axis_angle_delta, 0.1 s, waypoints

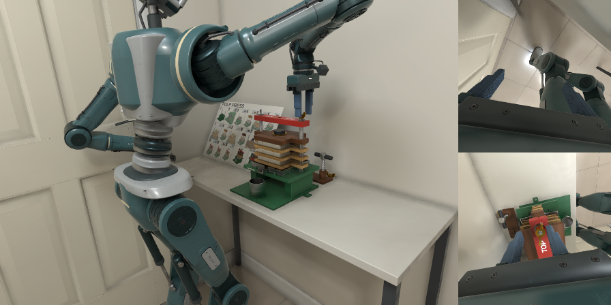R 413 -209 1060, 0 -1 -100, -100 -1 0, 44. L 119 270 716, -3 -11 -99, 29 -95 9, 110. Base. Camera -377 -803 1239, 59 75 -30, 77 -63 -7

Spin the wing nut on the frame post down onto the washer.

right position: 0.1 1.7 -0.1; rotation: 0.00 0.00 1.00 6.0
left position: 0.0 0.0 0.0; rotation: -0.62 -0.74 0.26 0.1
base: 0.0 0.0 -0.1
